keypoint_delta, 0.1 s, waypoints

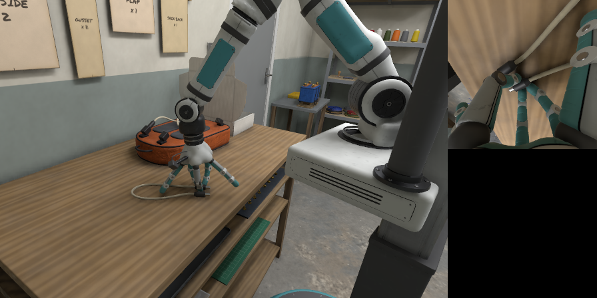R -53 435 715, 13 99 1, -3 0 100, 18, tips 0 -17 148, 113 -36 129, 9 13 147, -10 13 148, -113 -36 129. Base. Camera 452, 2 39 92, 100 -5 0

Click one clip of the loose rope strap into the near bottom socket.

R500501500500500514501500485t500506496i499501501m498497496r503496496l501500501 B500500500
